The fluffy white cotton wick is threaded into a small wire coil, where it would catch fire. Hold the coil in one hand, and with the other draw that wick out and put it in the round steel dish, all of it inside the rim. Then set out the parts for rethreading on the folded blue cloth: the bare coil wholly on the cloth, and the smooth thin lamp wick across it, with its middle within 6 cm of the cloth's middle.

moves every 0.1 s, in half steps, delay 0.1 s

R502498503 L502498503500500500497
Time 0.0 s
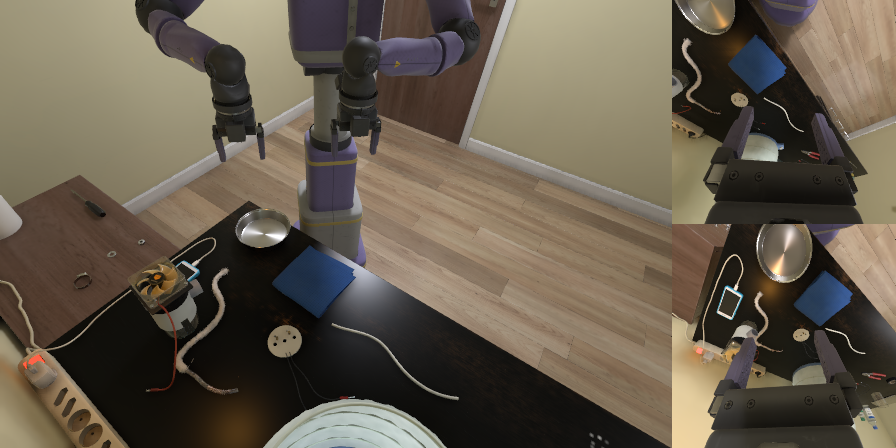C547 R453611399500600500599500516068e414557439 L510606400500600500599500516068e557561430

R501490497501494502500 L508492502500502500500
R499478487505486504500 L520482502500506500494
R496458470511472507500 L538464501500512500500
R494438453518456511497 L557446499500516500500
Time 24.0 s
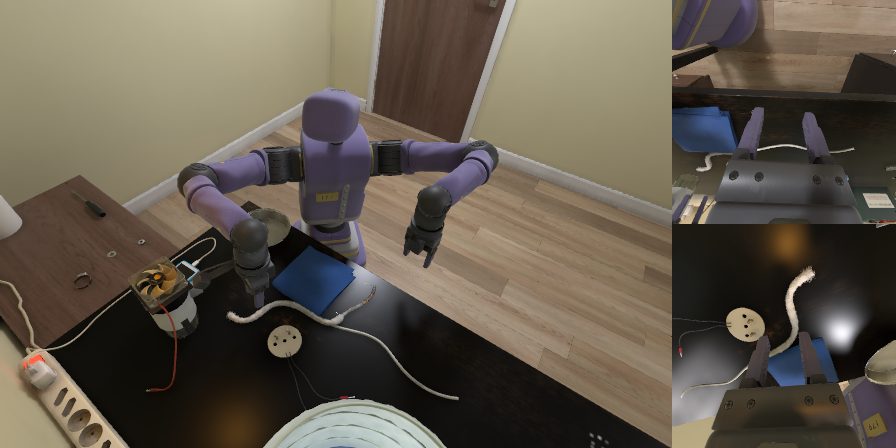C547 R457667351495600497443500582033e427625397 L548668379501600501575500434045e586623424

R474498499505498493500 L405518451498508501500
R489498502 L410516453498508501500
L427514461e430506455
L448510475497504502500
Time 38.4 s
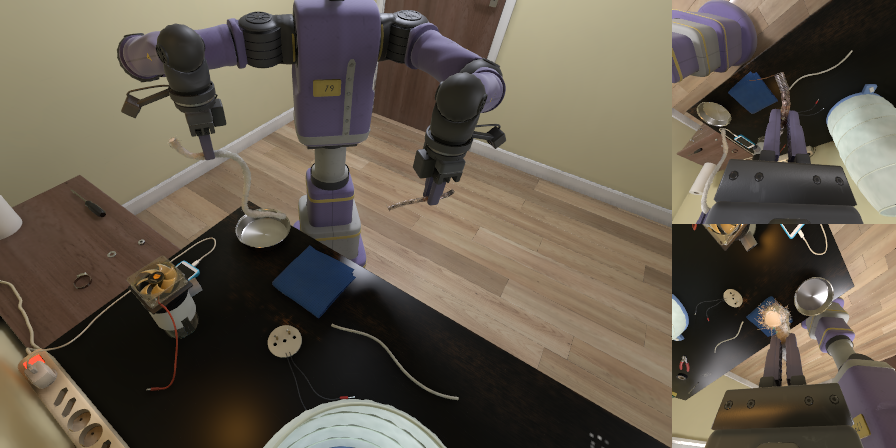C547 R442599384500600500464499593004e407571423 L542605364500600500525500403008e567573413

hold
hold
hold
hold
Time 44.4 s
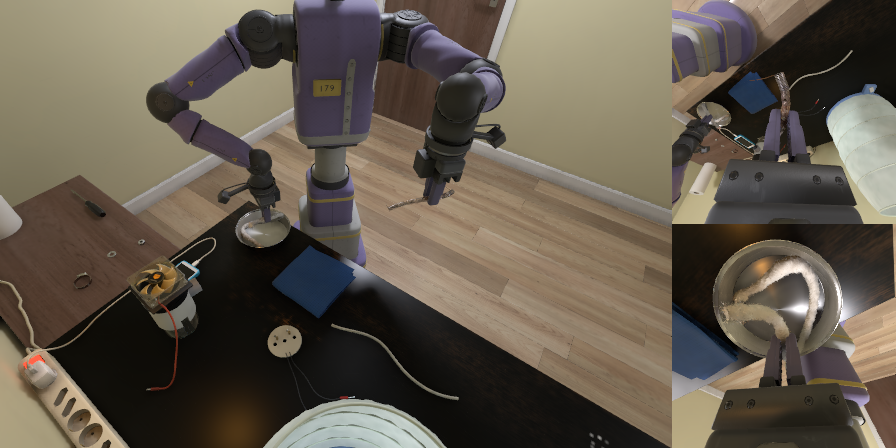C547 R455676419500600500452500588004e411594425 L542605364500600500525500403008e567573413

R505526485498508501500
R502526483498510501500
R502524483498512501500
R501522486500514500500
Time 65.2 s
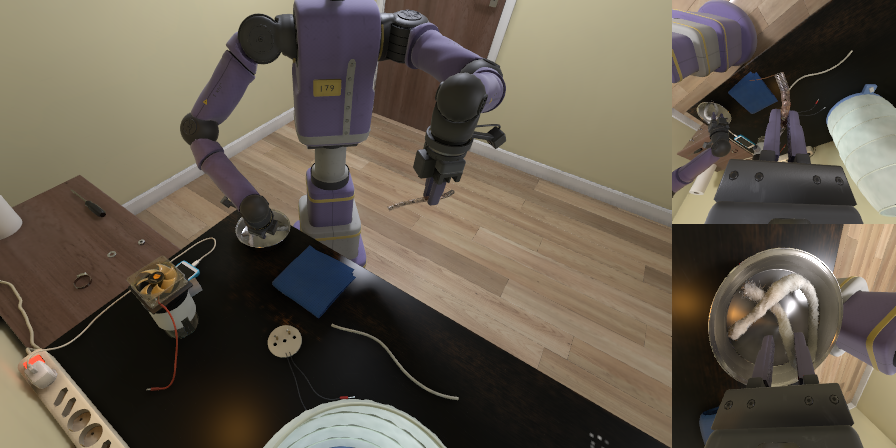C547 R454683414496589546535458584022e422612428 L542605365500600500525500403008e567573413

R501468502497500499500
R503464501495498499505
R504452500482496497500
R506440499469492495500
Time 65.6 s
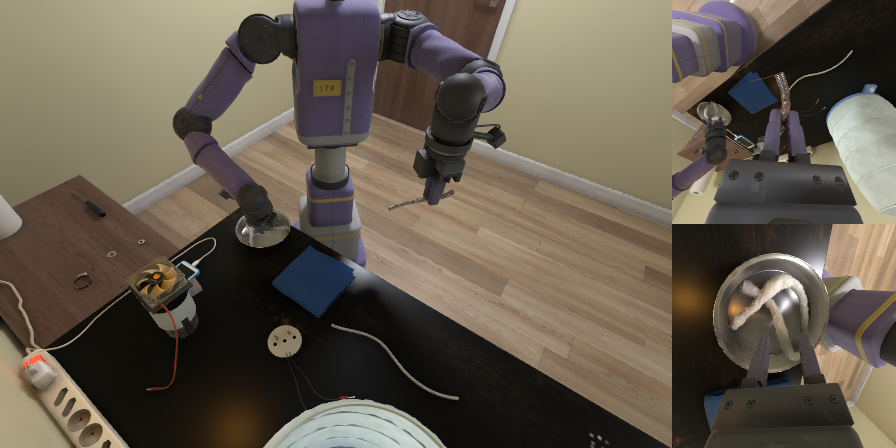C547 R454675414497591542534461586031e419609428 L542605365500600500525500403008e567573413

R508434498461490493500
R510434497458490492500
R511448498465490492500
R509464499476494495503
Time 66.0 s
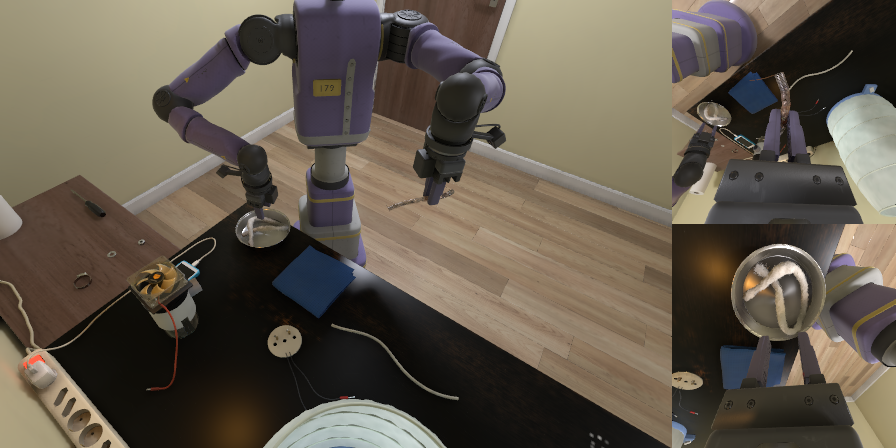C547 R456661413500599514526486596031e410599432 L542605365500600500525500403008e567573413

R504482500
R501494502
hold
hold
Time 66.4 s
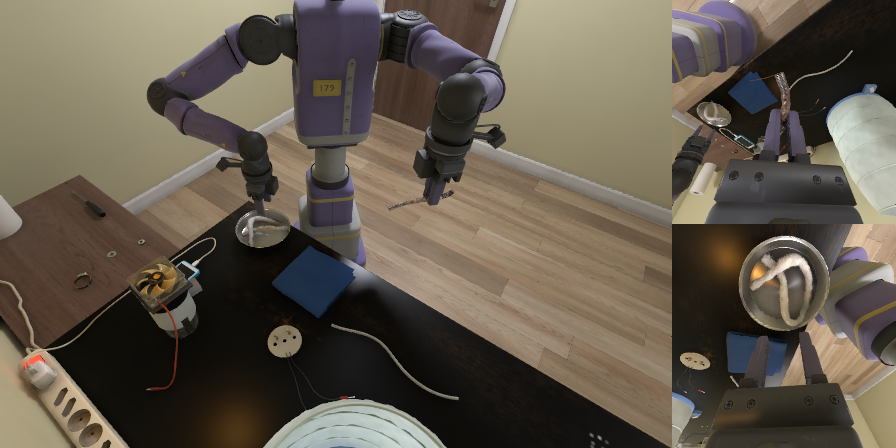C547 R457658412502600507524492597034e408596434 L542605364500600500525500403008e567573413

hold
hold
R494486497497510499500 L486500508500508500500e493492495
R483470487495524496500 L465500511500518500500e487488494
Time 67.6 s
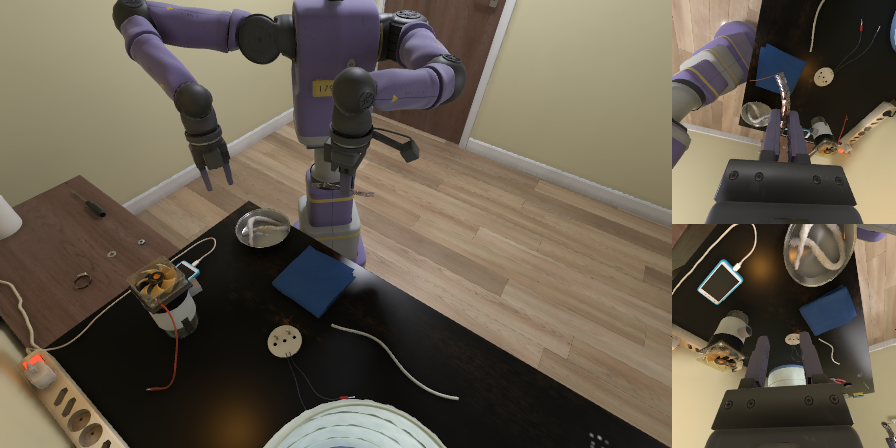C547 R436627396508599487591498542034e400560443 L503607371500600500458500409008e548570407

R442420460487568501500e502478524 L430502515499536503500
R447424464487562501500 L456500512499524503500
R462442474489548502500 L482500508
R478462485494532501500
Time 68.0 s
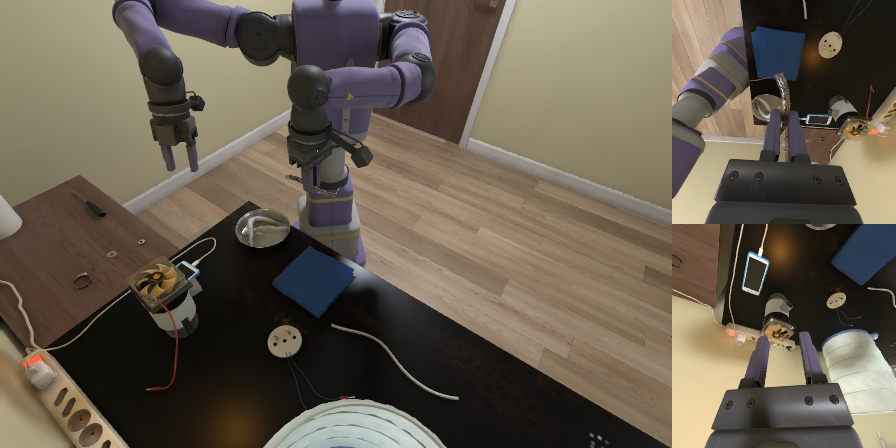C547 R425612388500597476600500499034e402553450 L490608374500600501438501421008e535569407

R489480493498516501500 L502498503
hold
hold
R500498504498500501500
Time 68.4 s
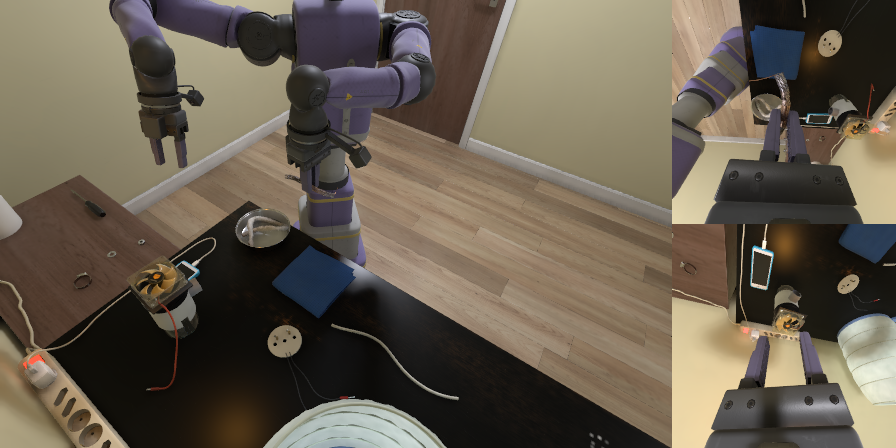C547 R422607386496597475599500484034e402552449 L489608374500600501438500422008e534569407

hold
hold
hold
R502500503
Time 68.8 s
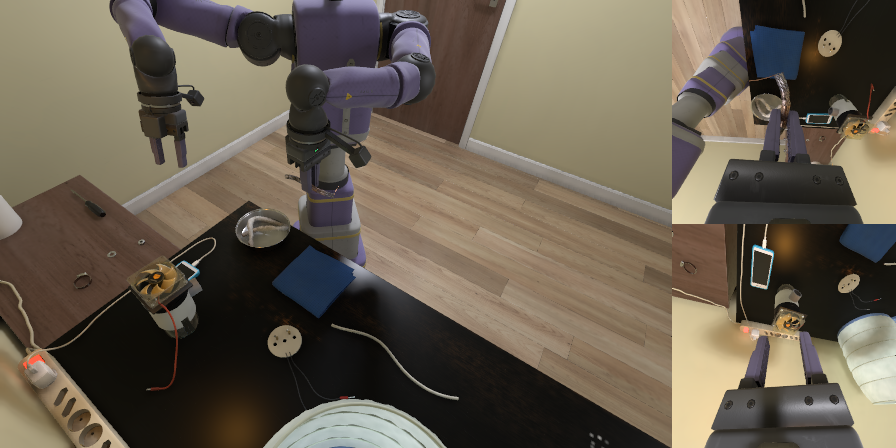C547 R422607386496596474599500484034e402552450 L489608374500600501438500422008e534569407

L503500505
hold
hold
hold
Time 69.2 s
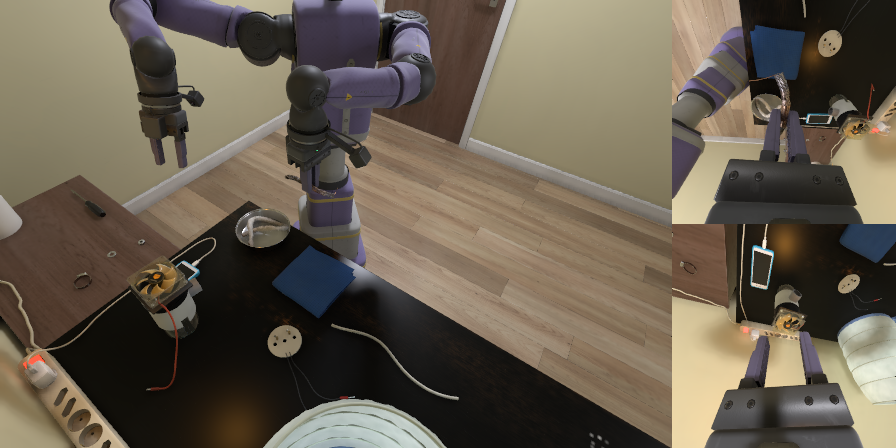C547 R422607386496596474599500484034e402552450 L489608374500600501438500422008e534570407

R502500503 L503500505
R502508503e499514494 L503508505e495516499
R502518503e499524494 L502520503e493532500
R501528502e500532493 L502530503e492542498
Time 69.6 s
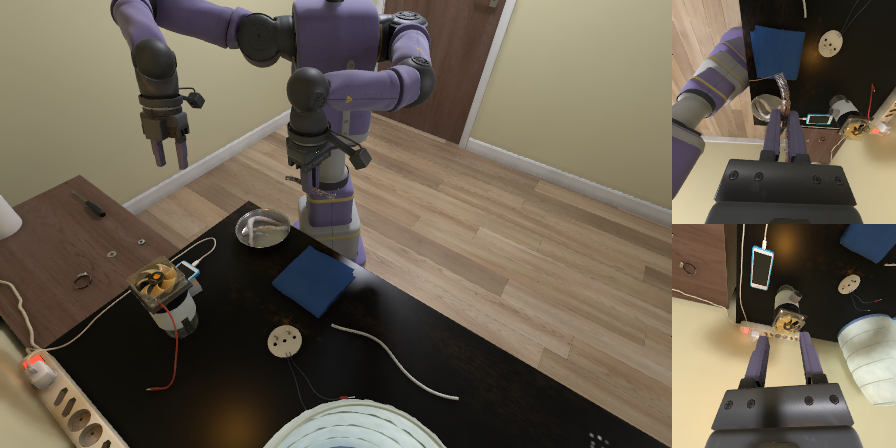C547 R422609386496597474599500484034e402553450 L489610374500600501438500422008e534571407

R501536502e500538493 L502536503e494548497
R502544503e500542493 L504544502e494554497
R502546503e500542493 L502546503e495554499
R502544503e500542493 L503544505e496552498
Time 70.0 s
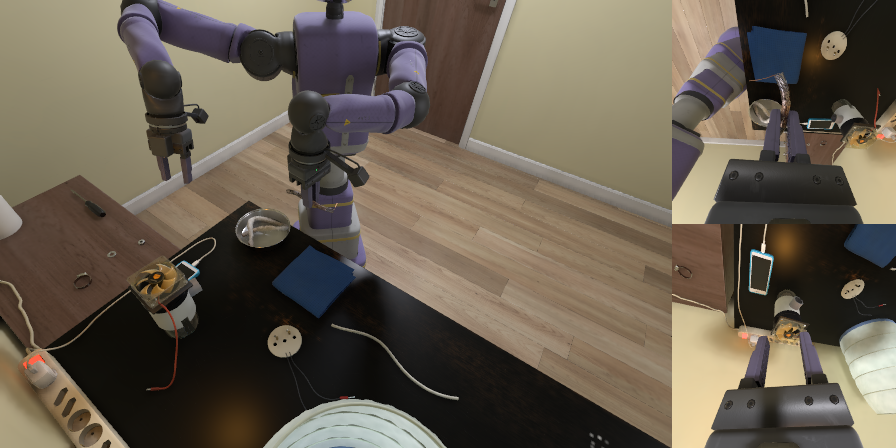C547 R422618386496596474599500484034e402560449 L489619374500600501438500422008e534582406

R502540503e500542493 L503542505e495548496
R502534503e501540495 L502536503e495544496
R502538503e501542495 L502538503e495546496
R502542503e500544493 L502542503e495550496
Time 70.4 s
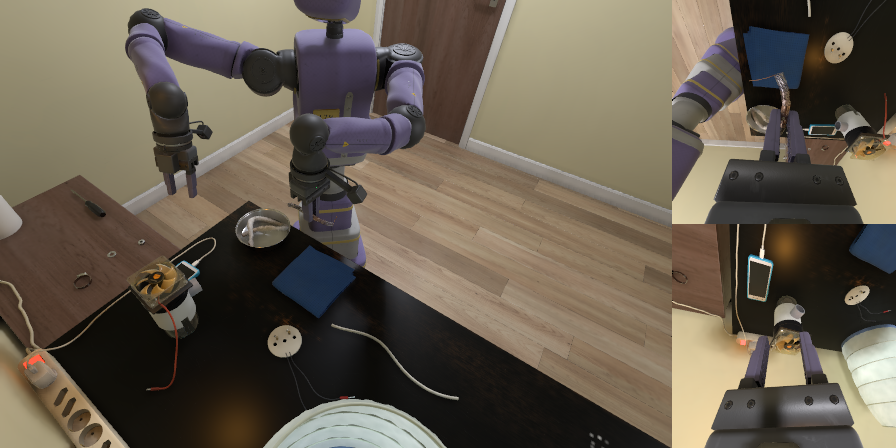C547 R422626386496597474599500484034e402568449 L489627374500600501438500422008e534593405

R500540504e500542493 L502540503e495548496
R500538504e500540493 L502540503e495546496
R502538503500500500500e500538493 L503538505e497544495
R502536503e502538492 L503536505e497542495
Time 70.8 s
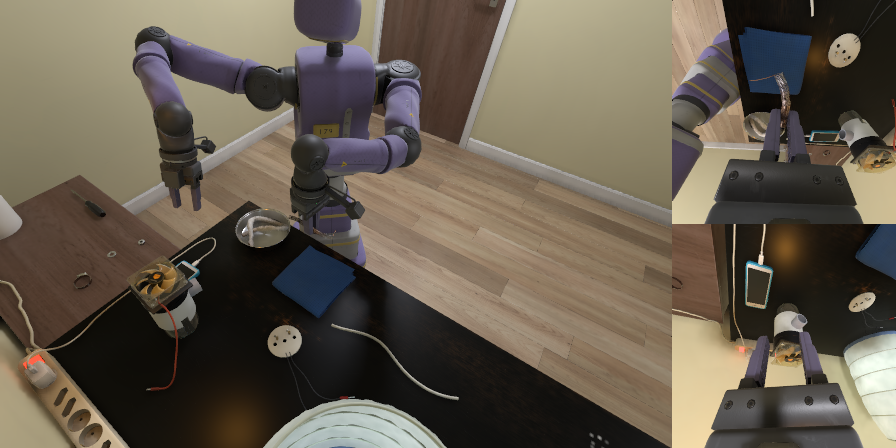C547 R422636386496596474599500484034e403576449 L489638374500600501438500422008e534603404

R502536503e502538492 L504538502e495544496
R502536503e500538493 L502538503e495542496
R501534502e500536493 L502534503e495538496
R501532502e503534494 L502532503e495538496
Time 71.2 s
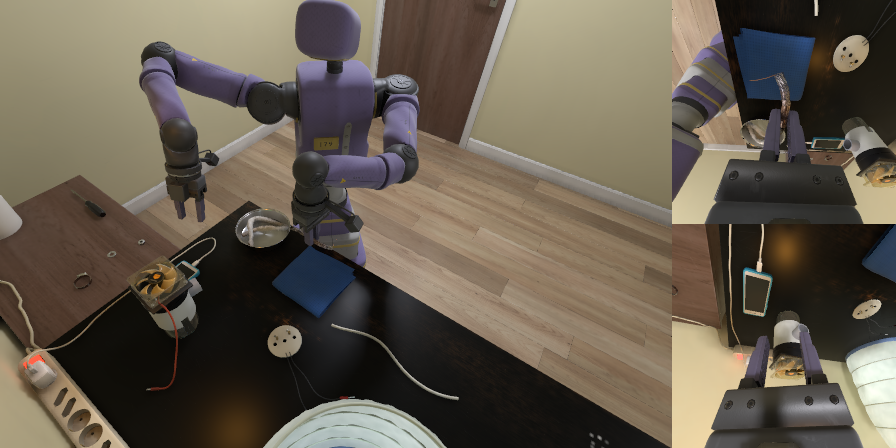C547 R422645386496597474599500484034e404583449 L489646374500600500438500422008e535613403

R502534503e503536494 L502534503e497542495
R502536503e501540495 L502538503e497544495
R502538503e501540495 L502538503e497544495
R500538504e503538494 L502538503e497546495
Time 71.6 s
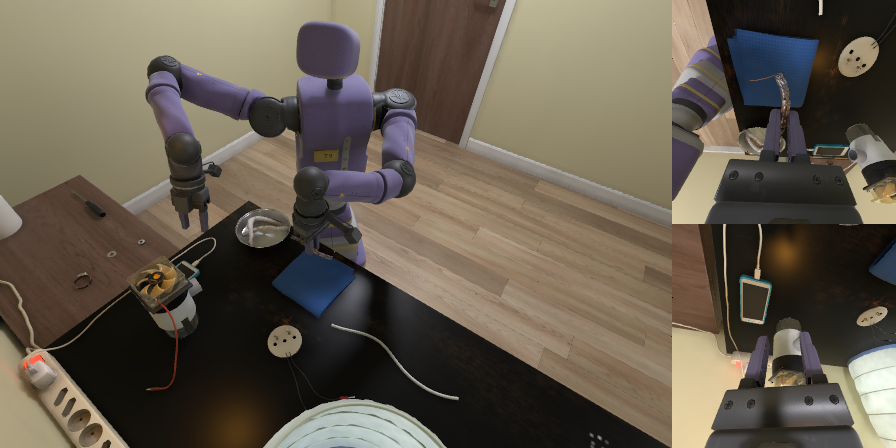C547 R422653386496597474599500484034e404590449 L489654374500600501438500422008e535623402

R500538504e503538494 L502538503e496546493
R502536503e503540494 L502536503e496546493
R501528502e502538496 L502528503e494542494
R501518502e502530496 L502518503e494530494
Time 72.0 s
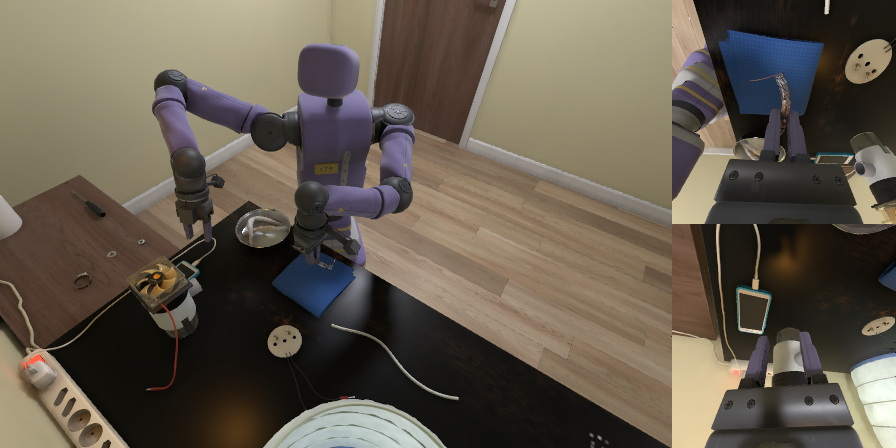C547 R422661386496597474599500484034e405598449 L489663374500600501438500422008e535633401

R502510503 L502510503e496516498
R502502503 L502502503
hold
hold
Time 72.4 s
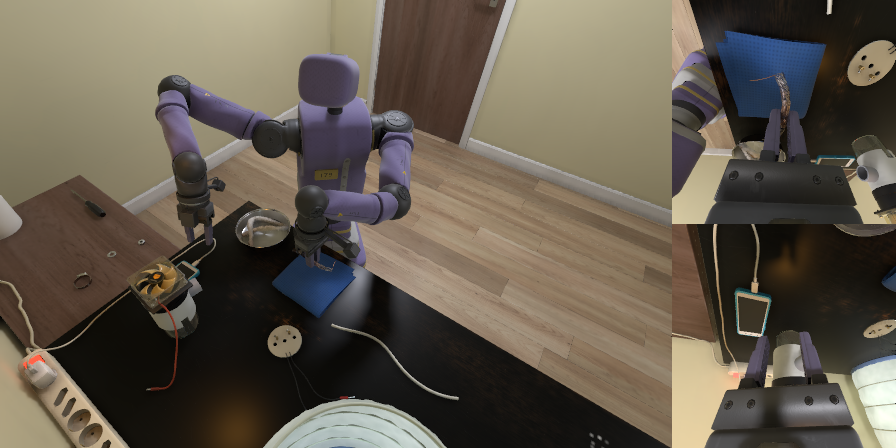C547 R422663386496597474599500484034e406602450 L489664374500600501438500422008e535637400

hold
L499516503
L496536500498502501500e503506501
L495558499e506504499
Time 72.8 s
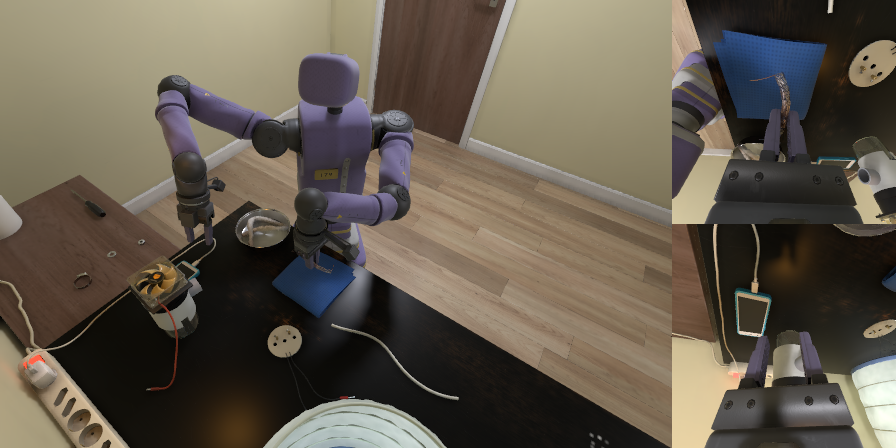C547 R422663386496597474599500484034e406602450 L489666374500600501438500422008e535638400

L496572498e507508500
L497568499e501512502
L498556501
L501538502
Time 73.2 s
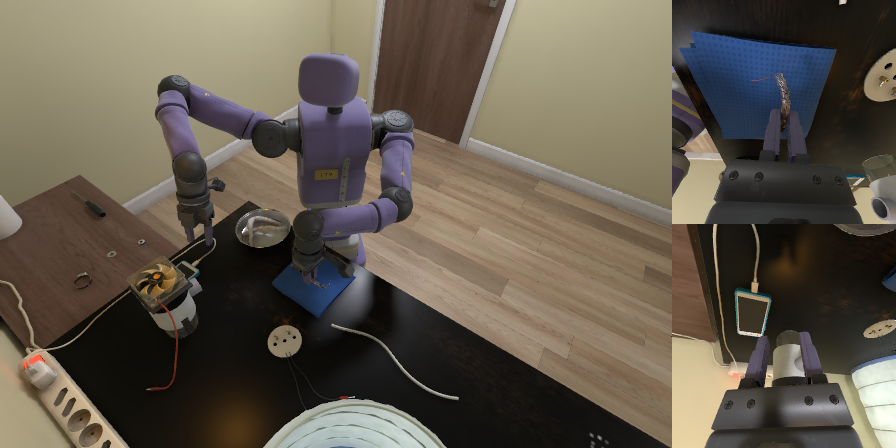C547 R422663386496597474599500484034e406602450 L487680373500600500437500422008e536640400

L504522502500500500520
hold
L502502503
hold
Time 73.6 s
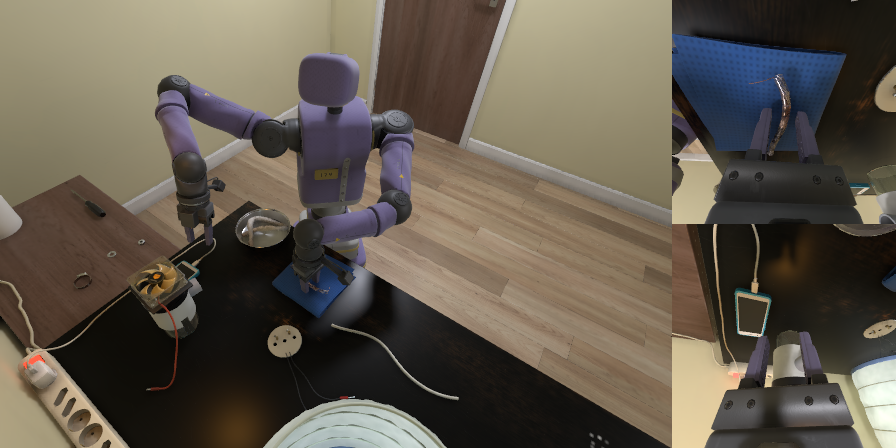C547 R422663386496597474599500484034e406602450 L487686373500600500437500422028e536643401

hold
hold
hold
hold
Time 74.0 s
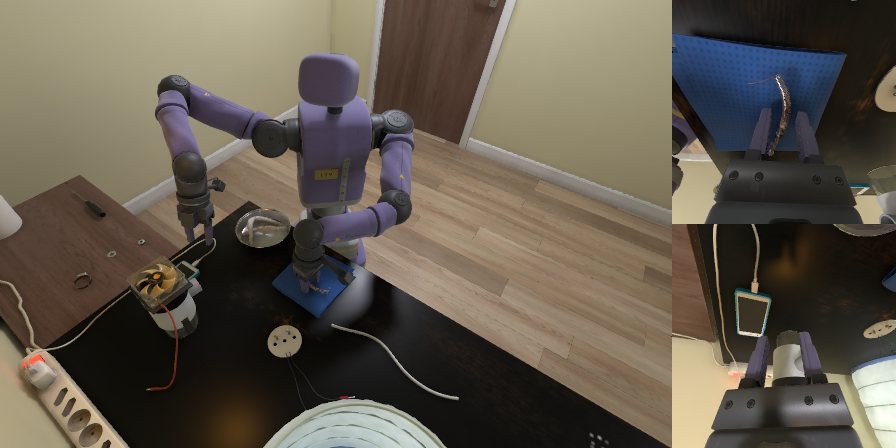C547 R422663386496597474599500484034e406602450 L487686373500600500437500422028e536643401

hold
hold
L501488502
L502474503
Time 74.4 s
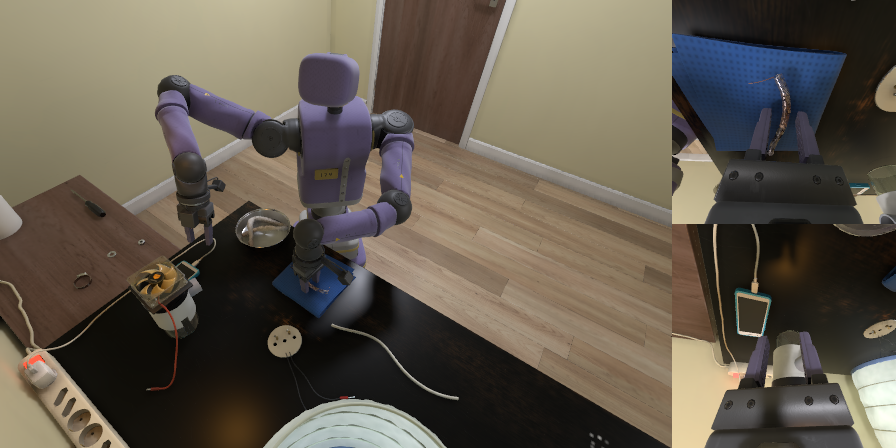C547 R422663386496597474599500484034e406602450 L487686373500600500437500422028e536643401

L504454502
L510442497497500499503
L523444484494502494500
L540456472490506490505
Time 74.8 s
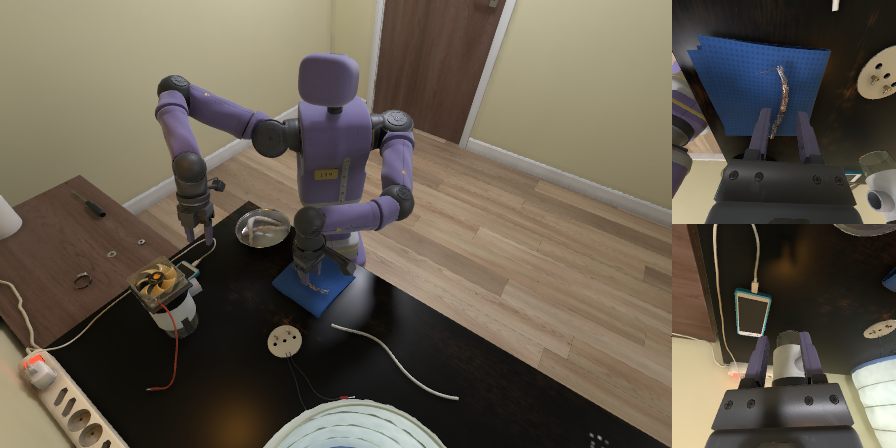C547 R422663386496597474599500484034e406602450 L489676372500600498437499423031e537638400

L559474454485510486500
L574488441483512482500
L583496436480512482500
L586498434477514481505
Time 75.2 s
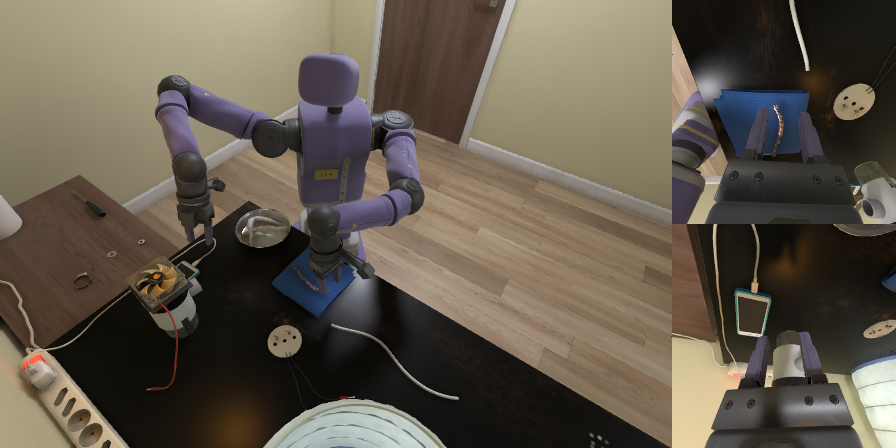C547 R422663386496597474599500484034e406602450 L500671362510599489432499427034e541633399

L585498432476514479500
L584496433478514478500
L580498438479512480500
L573498442480512482500
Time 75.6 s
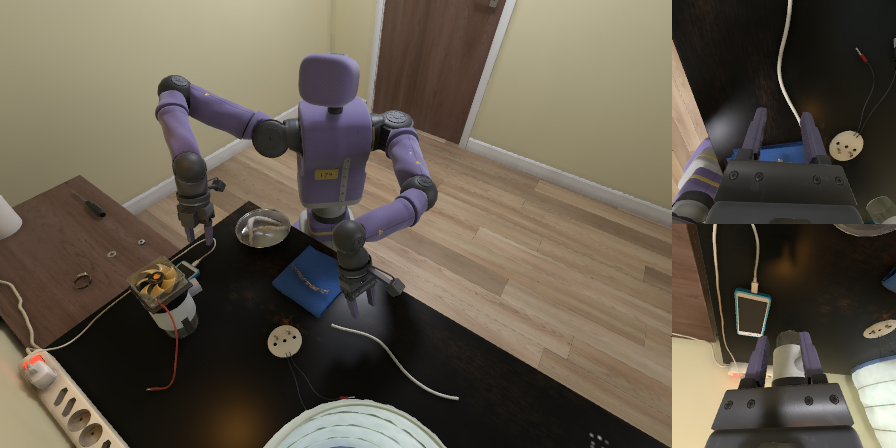C547 R422663386496597474599500484034e406602450 L518670347522593472424499435039e548631400

L554496457485510486500
L536498474488506491500
L519498489
hold
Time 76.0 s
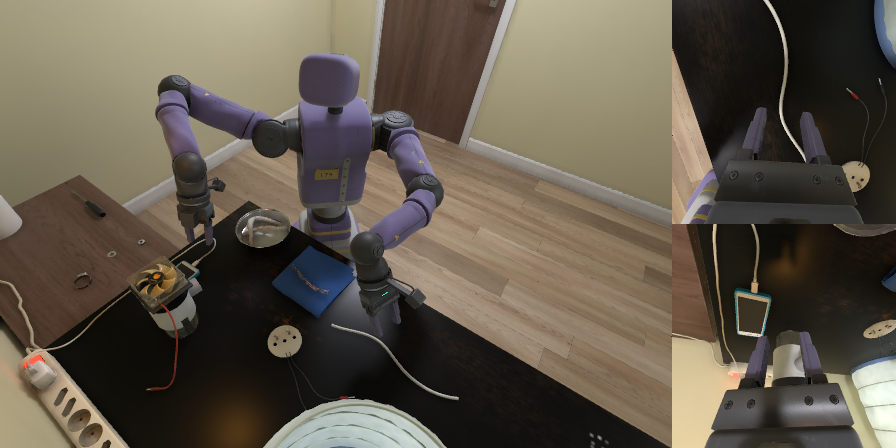C547 R422663386496597474599500484034e406602450 L531670337530587460420500440039e551631400

hold
hold
hold
L506514494500504500504
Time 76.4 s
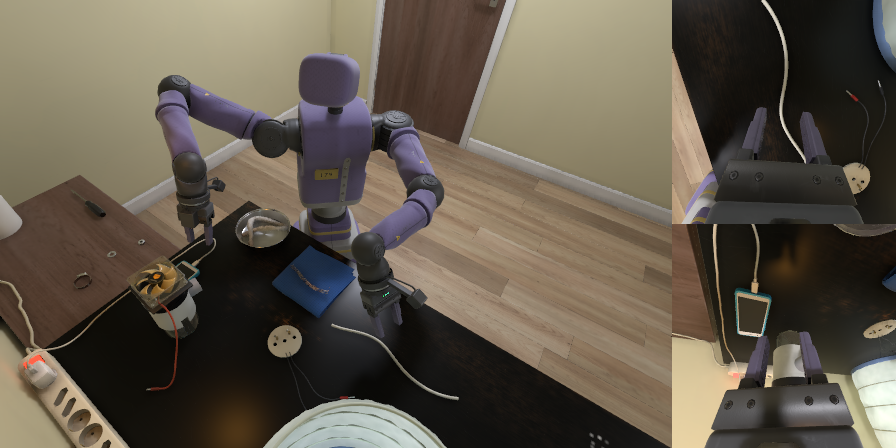C547 R422663386496597474599500484034e406602450 L531670336530587460420500440039e552631400

L512530484500508500500
L516548479500510500500
L516564479500510500500
L512564489500508500500
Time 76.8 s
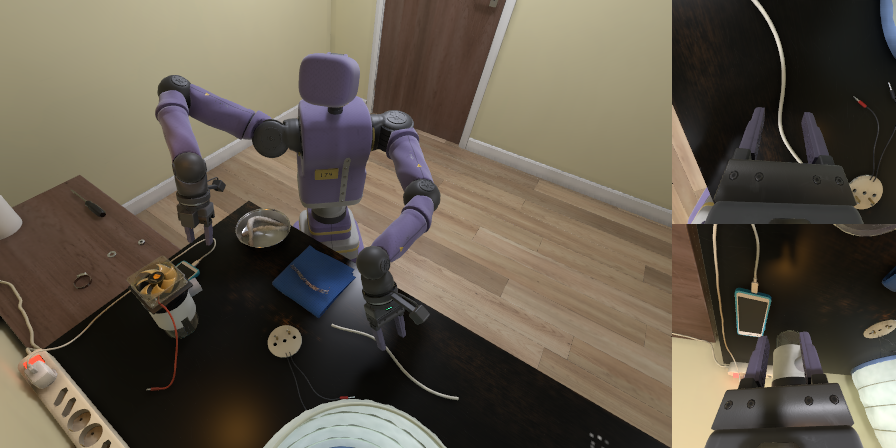C547 R422663386496597474599500484034e406602450 L533679332528587459417500445043e550634400

L505554497
L501538502
L502520503
L503508505
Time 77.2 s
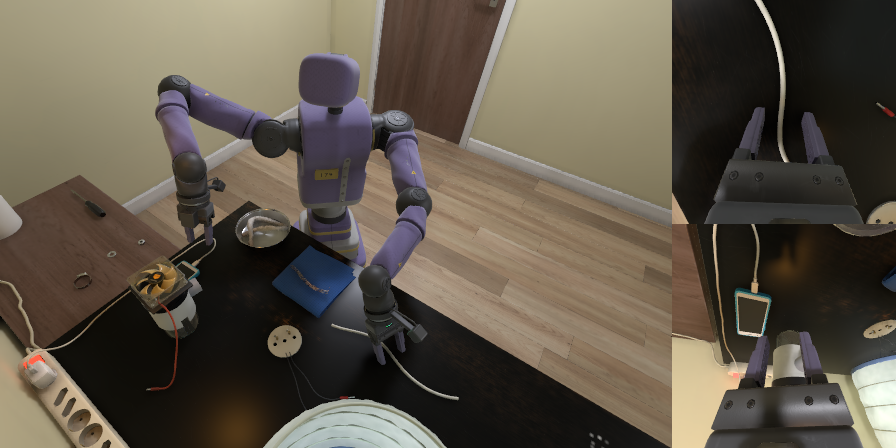C547 R422663386496597474599500484034e406602450 L534689330527587458415500447043e547640401

hold
hold
L501498506500500500460
L501498506500500500460
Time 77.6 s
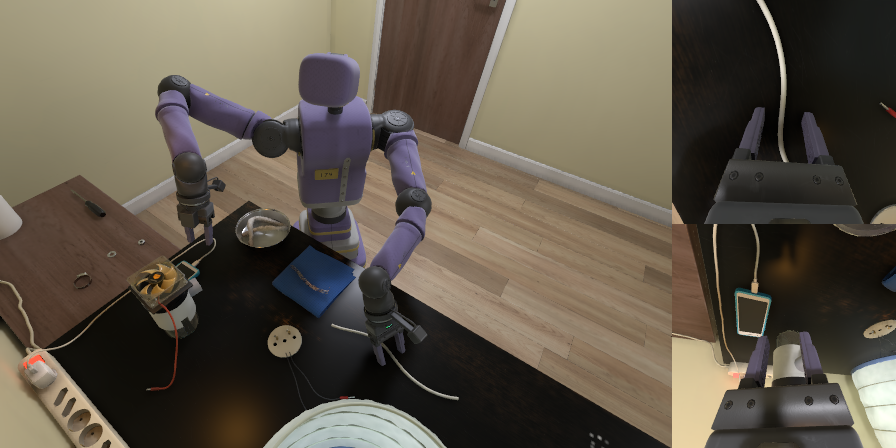C547 R422663386496597474599500484034e406602450 L534690330527587458415500447043e547640401

L500498504500500500460
L500498504500500500460
L503498505500500500472
hold
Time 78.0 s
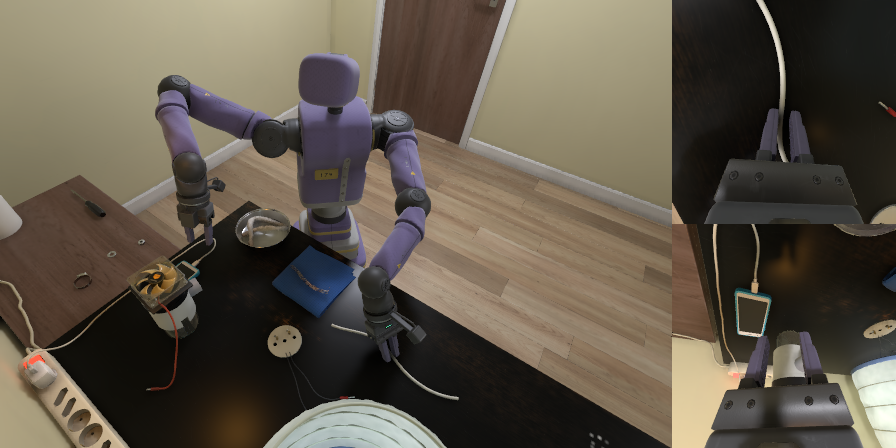C547 R422663386496597474599500484034e406602450 L534690330527587458415501447006e547640401

hold
hold
hold
hold
